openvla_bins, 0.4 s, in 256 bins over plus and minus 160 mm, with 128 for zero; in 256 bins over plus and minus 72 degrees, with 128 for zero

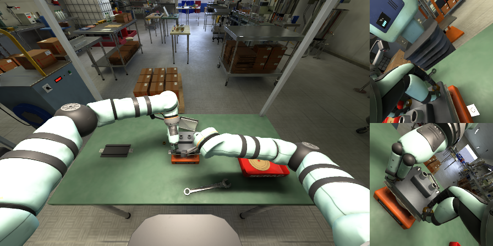R 54 110 554, 1 69 73, -8 -72 69, 8, tips 15 26 104, 13 54 105, 6 38 52. L -50 110 555, 0 69 73, -28 -70 66, 8, tips 12 -25 104, 13 -53 106, 6 -38 52. Base. Head 0 42. Camera 599, 0 -69 -73

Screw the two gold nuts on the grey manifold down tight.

128 128 128 127 80 77 36 128 126 128 128 129 128 128 128 128 128 128 127 128 75 72 37 128 130 128 128 127 128 128 128 128 128 128 128 128 128
